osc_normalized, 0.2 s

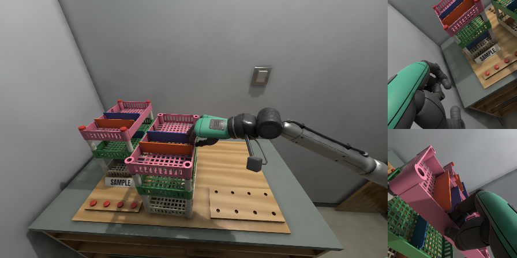R 427 -49 1163, 44 30 -84, 17 90 41, 0, tips 15 42 123, 23 52 125, 6 54 125, -10 43 56, -22 42 51. L 227 446 1242, 0 0 -100, -99 15 0, 19, tips 17 -23 107, 17 -71 107, 7 -44 74, -10 -40 66, -21 -39 60. Base. Camera 101 -9 1442, 83 -9 -56, -10 -99 0

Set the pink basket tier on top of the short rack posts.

[0.000, 0.000, -0.006, 0.000, 0.000, 0.000, 1.00, 0.000, 0.000, 0.000, 0.000, 0.000, 0.000, 0.000, 0.000, 0.000, 0.000, 0.000, 0.000, 0.000, 0.000, 0.000, 0.000, 0.000, 0.000, 0.000, 0.000, 0.000, 0.61, 0.000, 0.000, 0.000, 0.000, 0.000, 0.000, 0.000, 0.000, 0.000, 0.000, 0.000, 0.000, 0.000, 0.000, 0.000, 0.000, 0.000, 0.000]
